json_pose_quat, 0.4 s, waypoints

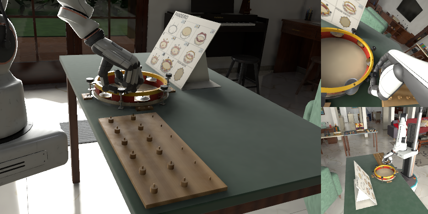R 497 158 55, 1 1 -100, 78 -62 1, 7, tips 24 45 155, 26 85 156, 9 61 96, -14 58 86, -30 58 78. Base. Camera -70 -664 426, 62 69 -38, 76 -65 6
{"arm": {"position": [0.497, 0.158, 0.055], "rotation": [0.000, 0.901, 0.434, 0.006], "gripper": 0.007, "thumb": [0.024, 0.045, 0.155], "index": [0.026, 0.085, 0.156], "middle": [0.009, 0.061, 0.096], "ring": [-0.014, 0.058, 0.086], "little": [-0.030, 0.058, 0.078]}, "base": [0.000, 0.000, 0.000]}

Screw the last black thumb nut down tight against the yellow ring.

{"arm": {"position": [0.495, 0.161, 0.055], "rotation": [0.003, 0.999, 0.041, 0.001], "gripper": 0.000, "thumb": [0.025, 0.053, 0.151], "index": [0.027, 0.078, 0.153], "middle": [0.009, 0.062, 0.091], "ring": [-0.014, 0.059, 0.081], "little": [-0.030, 0.059, 0.074]}}
